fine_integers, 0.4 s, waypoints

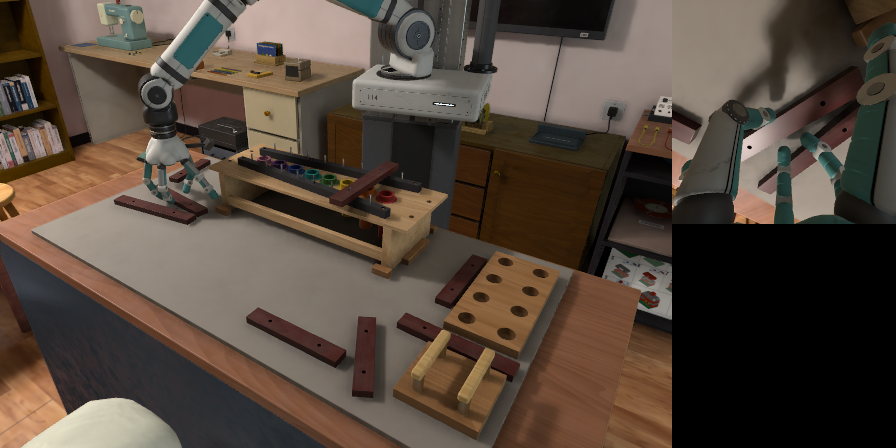R 492 -457 39, 0 0 -100, 94 -33 0, 44, tips 0 -30 146, 112 -36 129, 18 24 147, -18 25 147, -113 -37 129. Base. Camera 1354 310 571, -81 -32 -50, -36 93 0
49236,-45664,3911,-25630,-18134,-17,4422,0,-2970,14622,11232,-3642,12921,1759,2424,14666,-1784,2497,14654,-11285,-3688,12895,0,0,0

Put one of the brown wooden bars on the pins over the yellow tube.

49199,-45612,2723,-25693,-18032,-22,4436,0,-2957,14614,11237,-3652,12912,1700,2322,14668,-1781,2457,14652,-11277,-3689,12903,4,0,0
